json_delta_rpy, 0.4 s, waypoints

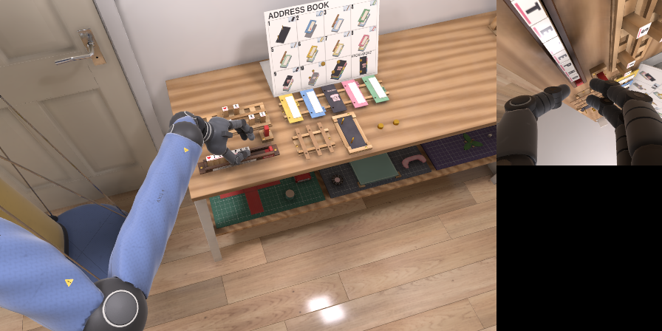R 787 -40 86, 65 13 -75, 27 88 39, 29, tips 0 -27 177, 15 26 178, -15 23 177. Base. Camera 667 -684 1067, 10 50 -86, 98 -22 -2

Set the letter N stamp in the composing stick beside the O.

{"arm": {"position": {"x": 36.7, "y": 99.2, "z": -2.6}, "rotation": {"roll": -3.8, "pitch": 0.6, "yaw": 0.2}, "grip": 0.21, "thumb": {"thumb_x": 0.0, "thumb_y": -1.2, "thumb_z": 0.3}, "index": {"index_x": 0.0, "index_y": 0.9, "index_z": 0.0}, "middle": {"middle_x": 0.0, "middle_y": 2.7, "middle_z": 0.6}}}
